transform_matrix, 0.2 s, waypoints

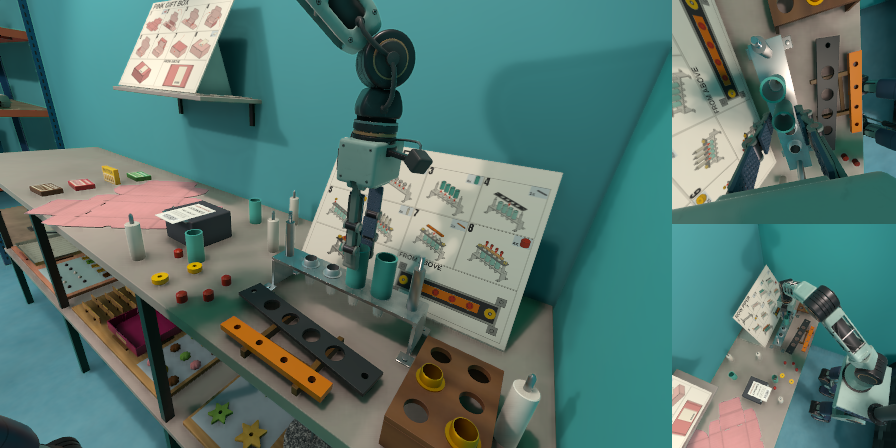R 495 -259 934, 0 0 -100, -100 1 0, 39. Base. Camera 89 -453 1165, 79 48 -39, 54 -83 8
matrix: -0.015 -1.000 0.005 0.495 -1.000 0.015 0.001 -0.259 -0.001 -0.005 -1.000 0.934; gripper: 0.039
base: 0.000 0.000 0.000

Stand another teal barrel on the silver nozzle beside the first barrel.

matrix: -0.014 -1.000 0.006 0.495 -1.000 0.014 0.002 -0.259 -0.002 -0.006 -1.000 0.934; gripper: 0.046
